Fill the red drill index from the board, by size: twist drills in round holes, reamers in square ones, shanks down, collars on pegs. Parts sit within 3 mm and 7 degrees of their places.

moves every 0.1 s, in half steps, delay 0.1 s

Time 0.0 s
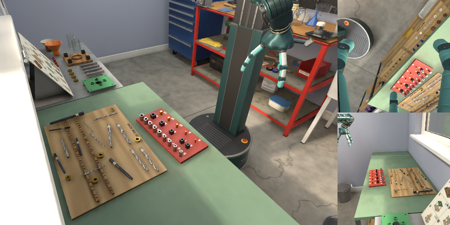C536 R590586431500600500422500437148t500416653i573542653m427542653e581519485

hold
R483502498498504501500
R456504496497510502500
R426506496496518505500
R399510497496524505500
R382510501495526506500
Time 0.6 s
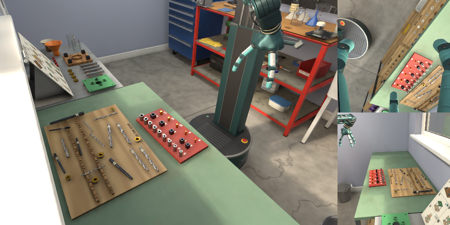C536 R579587430497600498416497445148t500416653i573542653m427542653e576521486

R372510505493528508500
R370512512495530509500
R371510516495530509500
R374508524496530511500
R375510531496530511500
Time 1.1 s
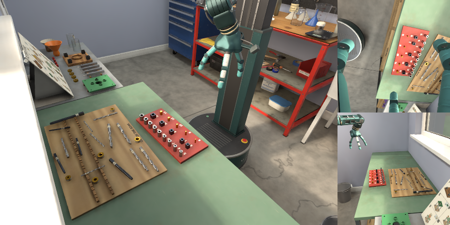C536 R545590432489599495405488470148t500416653i573542653m427542653e559523490

R374510537496530511500
R375508541496530511500
R378508549497530510500
R380508555497530510500
R385506561497528510500
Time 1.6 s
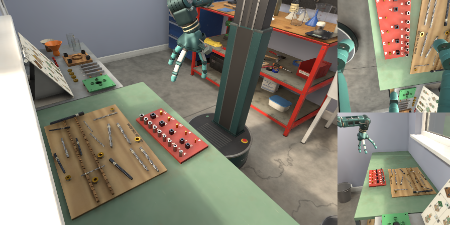C536 R512592444479598496402479497148t500416653i573542653m427542653e544526499

R389506566496528511500
R397506567497528510500
R409506565499526508500
R426502555499520508500
R447502543501514507500
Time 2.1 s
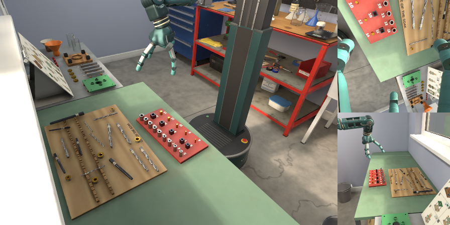C536 R484594461471596500407472522148t500416653i573542653m427542653e532529510

R470500526501510504500
hold
R498500501
hold
hold
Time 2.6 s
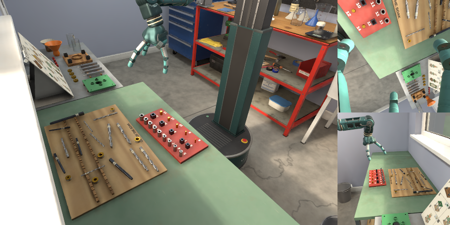C536 R478594466469595502409469527148t500416653i573542653m427542653e529530514

B503500502
R500500500 B512500509
B525500519
B538501528
R494508489 B548502535
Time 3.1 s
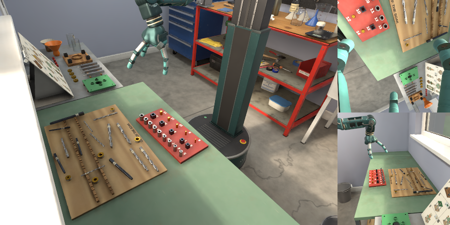C536 R478593458468595501408469524148t500416653i573542653m427542653e526530509

B556502540
B562502543
B565503546
B565503548
R502500499 B563503546
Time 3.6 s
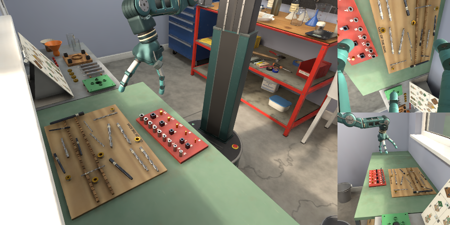C536 R475594417469595496405469509148t500416653i573542653m427542653e516530478

B559502541
B552502537
B543502531
B532501524
R503494508 B520501512
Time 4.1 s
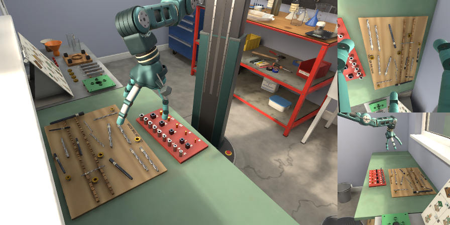C536 R479595381470595492405469495148t500416653i573542653m427542653e511530446

R501494508
hold
hold
hold
hold
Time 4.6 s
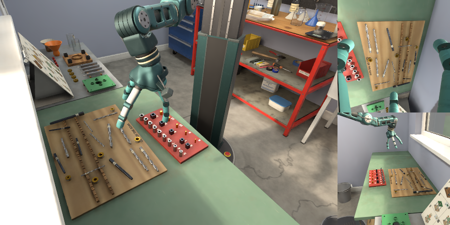C536 R479594379470595491405469495148t500416653i573542653m427542653e510530441

hold
hold
hold
hold
R487518517497518499500
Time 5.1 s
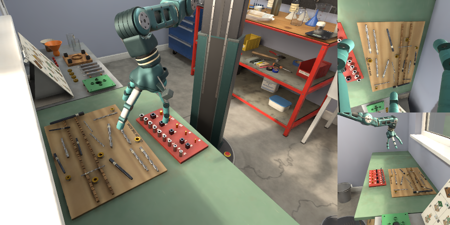C536 R479594378470595491405469494148t500416653i573542653m427542653e510530440

R472544532494538496500
R460570553493560490500
R455582569491576486500
R461592588489590480500
R473594599488598475500
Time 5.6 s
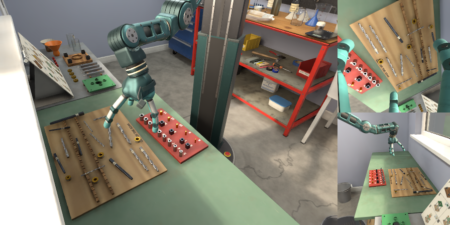C536 R471610391476597500412478542148t500416653i573542653m427542653e507543450

R491588602485602467500
R504578597482602464500
R519566593481600460500
R529552583480596456500
R533534569478586457500
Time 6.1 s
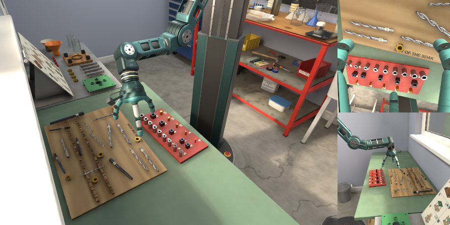C536 R472630416509599493480509598148t500416653i573542653m427542653e511568478

R533522559476576459500
R528514541481558466500
R519510526486540477500
R510506512492522488500
hold
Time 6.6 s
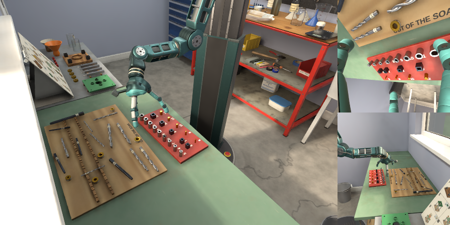C536 R479635427527590466539522589148t500416653i573542653m427542653e525579497

hold
hold
R500526500
R498552501
R498556501
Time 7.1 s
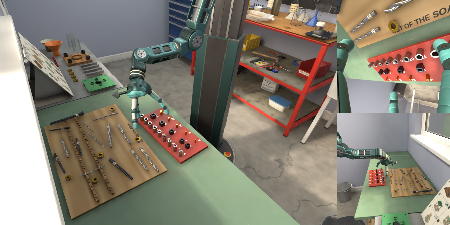C536 R479639427527590465541522589148t500416653i573542653m427542653e526579498

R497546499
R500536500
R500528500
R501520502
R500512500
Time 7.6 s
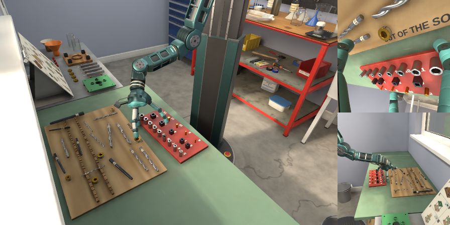C536 R479649427527590465541522589148t500416653i573542653m427542653e523578496

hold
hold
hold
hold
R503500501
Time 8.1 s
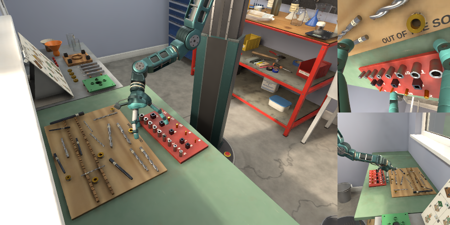C536 R479650427527590465541522589148t500416653i573542653m427542653e522578496

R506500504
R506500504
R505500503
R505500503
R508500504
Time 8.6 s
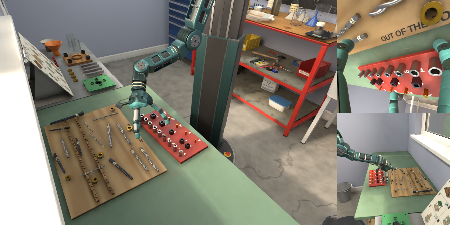C536 R480650428527590465541522589148t500416653i573542653m427542653e524578497

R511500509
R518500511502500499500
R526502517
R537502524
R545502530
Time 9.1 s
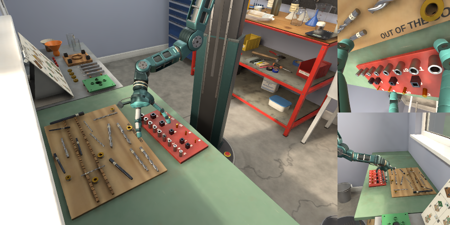C536 R481650429525590465538524589148t500416653i573542652m427542653e526579498

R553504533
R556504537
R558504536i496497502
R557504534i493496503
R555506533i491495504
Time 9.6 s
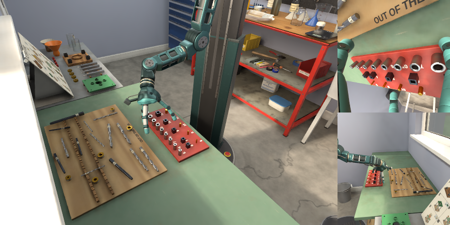C536 R488649434525590464535526590148t500416653i580546649m427542653e534582503

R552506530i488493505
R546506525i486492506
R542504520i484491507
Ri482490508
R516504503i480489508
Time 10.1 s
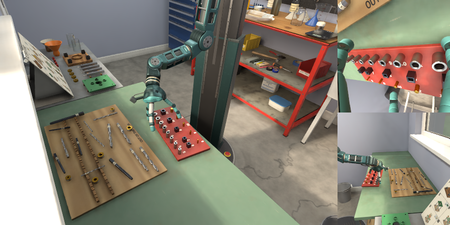C536 R493649438525590465535525590148t500416652i582547648m427542653e540582507

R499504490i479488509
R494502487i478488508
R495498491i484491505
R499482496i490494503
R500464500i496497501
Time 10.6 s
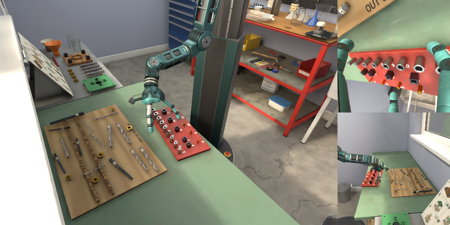C536 R492649436527590466539522589144t500416653i562536656m427542653e537582505

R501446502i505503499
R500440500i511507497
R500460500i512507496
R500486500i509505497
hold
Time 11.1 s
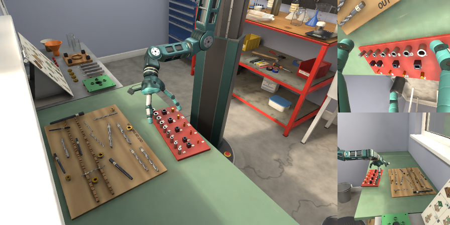C536 R492638436527590466540522589148t500416653i570540654m427542653e539582507

R499500498
R501500496503498501500
R507508483512486505500
R513516469526470509500
R520516445543454516500
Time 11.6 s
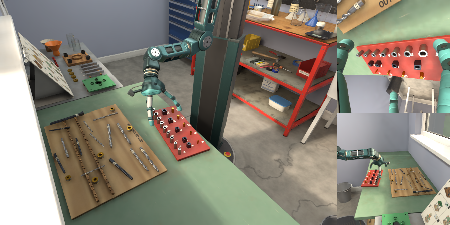C536 R493639434527593473534517593148t500416652i573542653m427542653e538582505

R527510428553444523500
R533494418555444528500
R536480421550450532500
R532478437537462530500
R526486456524474522500
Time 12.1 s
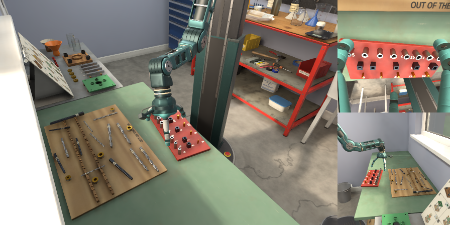C536 R500638417504596527489474596148t500416652i573542653m427542653e528574479

R514492479512486511500
R504496492
hold
hold
R500526500
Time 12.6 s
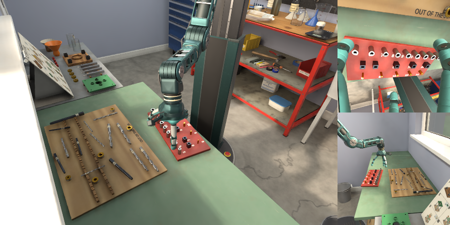C536 R503637413494594534483465592148t500416652i573542653m427542653e529570470

R502552499
R502556499
R499544498498500501500
R498534501
R500528500
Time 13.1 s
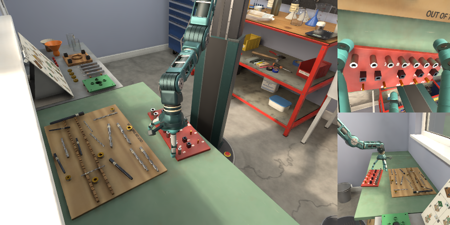C536 R503648413494594534483465592148t500416652i573542653m427542653e528569468

R500518500
R500512500
hold
hold
hold
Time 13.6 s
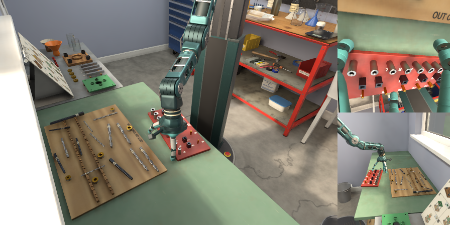C536 R503652413494594534483466593148t500416652i573542653m427542653e527568466

R503500501
R505500503
R507500502
R507500502
R505500503
R506500504
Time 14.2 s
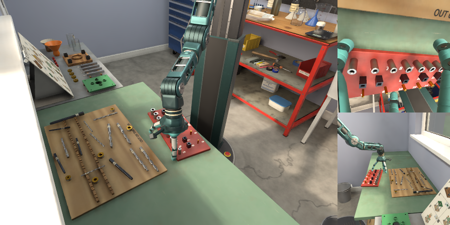C536 R504652413494594533483466593148t500416652i573542653m427542653e528568467

R511500509
R516500512
R524500515
R531500519t500503501
R539502523
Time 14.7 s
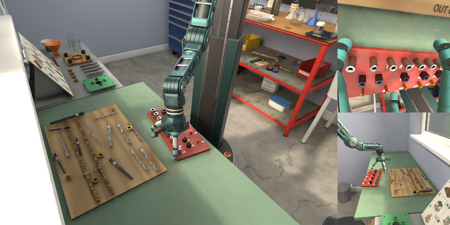C536 R505652414493594533486466593148t500412651i573542653m427542653e530571470

R546502525t500507503
R547500527
R542500526t500511505
R535502522t500514505
Rt500517506
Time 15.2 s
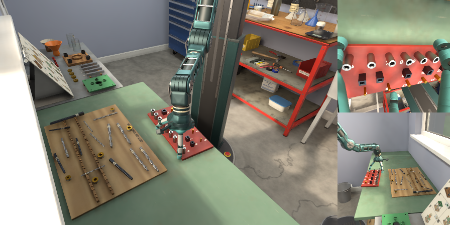C536 R511652417493594533489467594148t500407649i573542653m427542653e534574476

R505502509t500519506
R487502500t500519506
R485500499t500518505
R489494497
R494480500t500506502
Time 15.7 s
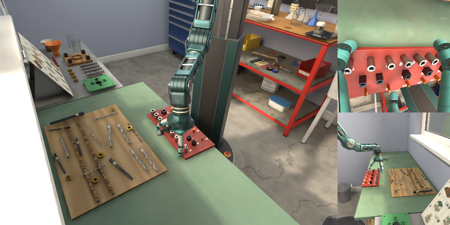C536 R510652417494594533486466593148t500422654i573542653m427542653e533573473

R496464501t500501501
R498446501t500495499
R501440502t500490497
R501460502t500490497
R500486500
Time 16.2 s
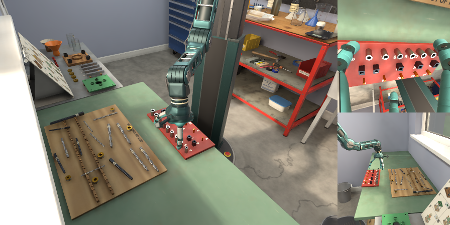C536 R509641417494594533483466593147t500423655i573542653m427542653e533574475

hold
R501500497
R497498497
R476486491498506501500
R449474485496514499500
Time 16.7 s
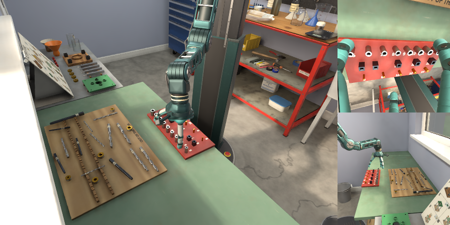C536 R509640417494594534483466593148t500416653i573542653m427542653e533574475

R421458477494520500500
R399446474494524500500
R386436478492526501500
R382434485492526501500
R381430494492526501500
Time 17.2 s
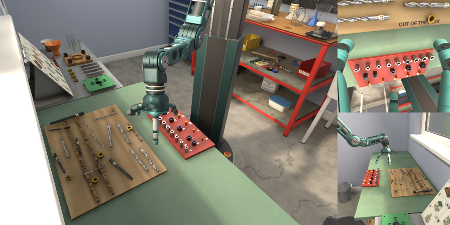C536 R487628411500596529501471596148t500416653i573542653m427542653e521567468

R379426503492526501500
R380426513492526502500
R383426521492526502500
R385424528492524502500
R390424535494524502500
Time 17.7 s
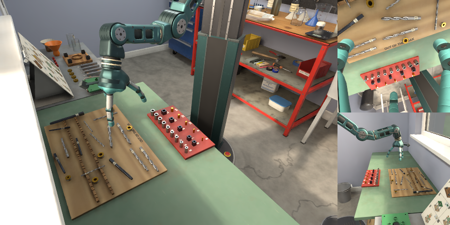C536 R455609412506598521524478595148t500416653i573542653m427542653e502554464

R401428540495522504500
R416436539495518504500
R436450535497514503500
R455464525498510501500
R477480514498506501500
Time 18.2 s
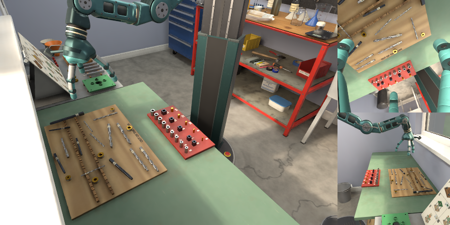C536 R431591422507599515542484589148t500416653i573542653m427542653e487541467

hold
hold
hold
hold
hold
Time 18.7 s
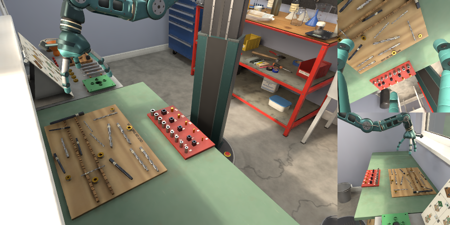C536 R428589423507599514544485588148t500416653i573542653m427542653e485540468

R500506500
R500516500e500516500
R500528500e500530500
R500536500e499540498
R499544498e500542500
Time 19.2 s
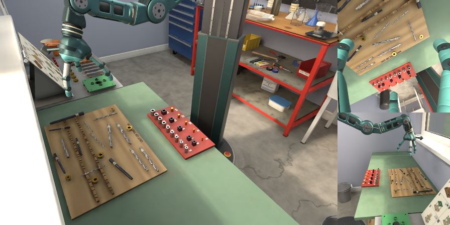C536 R428593423507599514544485588148t500416653i573542653m427542653e485543468

R500554500e502544499
R500550500e502542499
R500542500e500542500
R500544500e500544500
R502542499e500544500
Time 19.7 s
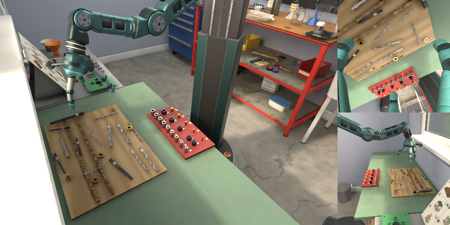C536 R428606423507599514544485588148t500416653i573542653m427542653e485554468

R502540499e500542500
R500542500e500542500
R500542500e500542500
R500542500e500542500
R500540500e500542500
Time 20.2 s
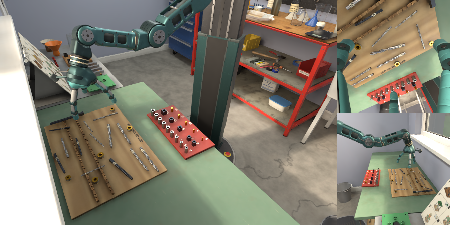C536 R428617423507599514544485588148t500416653i573542653m427542653e485566468

R500542500e500542500
R500540500e500542500
R500542500e500542500
R500540500e500542500
R500542500e500542500
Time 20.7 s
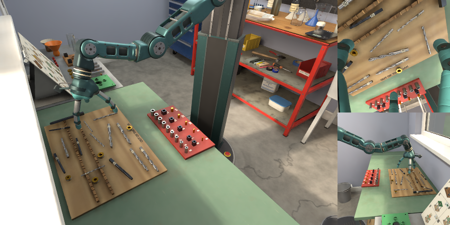C536 R428628423507599514544485588148t500416653i573542653m427542653e485577468

R500542500e500544500
R500538500e500544500
R500530500e499540498
R500518500e499526498
R500508500
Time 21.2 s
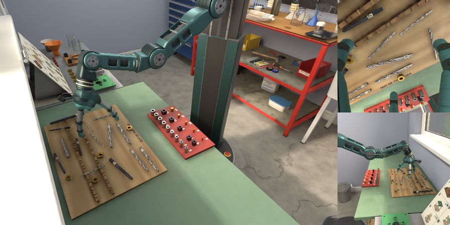C536 R428638423507599514544485588148t500416653i573542653m427542653e485588468

hold
hold
hold
hold
R501526497
R503552495
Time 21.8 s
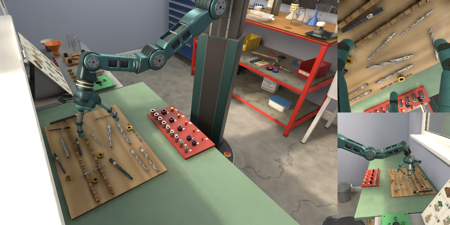C536 R428639423507599514544485588148t500416653i573542653m427542653e485589468

R503558497502500499500
R501548497
R499536498
R500528500
R500518500
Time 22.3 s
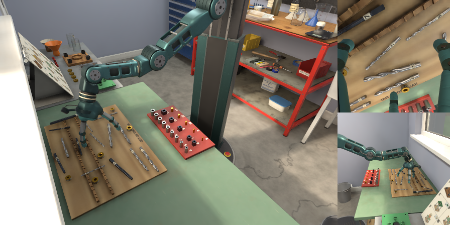C536 R428651422507599515544484588148t500416653i573542653m427542653e486590468

R500512500
hold
R500502500
hold
hold
R503500501
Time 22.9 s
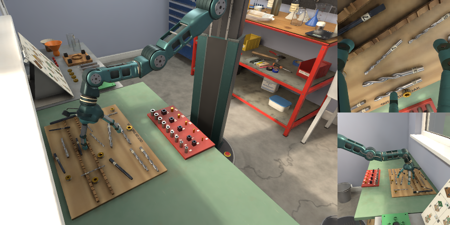C536 R428654422507599514544484588148t500416653i573542653m427542653e486590468

R505500503
R506500504
R503500503
R503500503
hold
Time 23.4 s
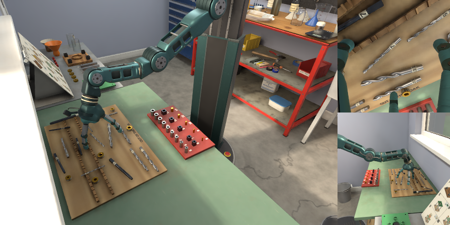C536 R429654423507599514544484588148t500416653i573542653m427542653e487592469

R505500503
R508500504
R511502507
R513500508
R516500510
